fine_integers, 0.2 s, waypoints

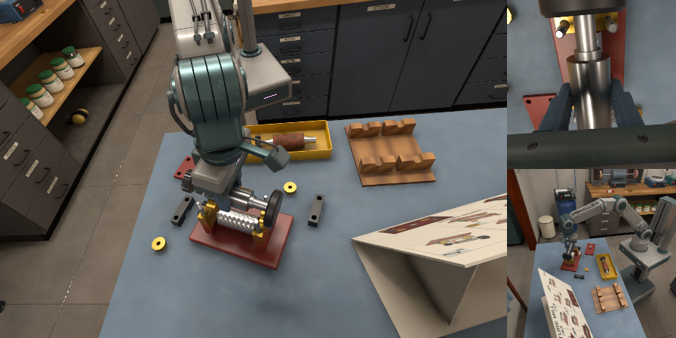R 661 -118 147, -6 -8 -100, 76 -65 1, 39. Camera 947 -120 548, -62 11 -77, 32 94 -12
66078,-11819,14701,28057,12977,-1308,3887

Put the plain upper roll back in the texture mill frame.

65916,-11770,10663,28077,12984,-1219,2866
